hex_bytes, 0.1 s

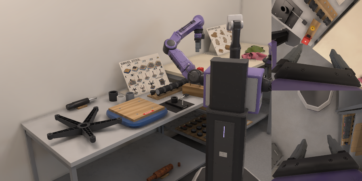R 884 688 2009, 0 100 0, -66 0 75, 70. L 447 542 2343, 0 100 0, 30 0 95, 94. Base. Camera 1600, -2 34 94, 100 6 0

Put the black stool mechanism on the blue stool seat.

8008078008008008004168077FB7FE800800800000801800875
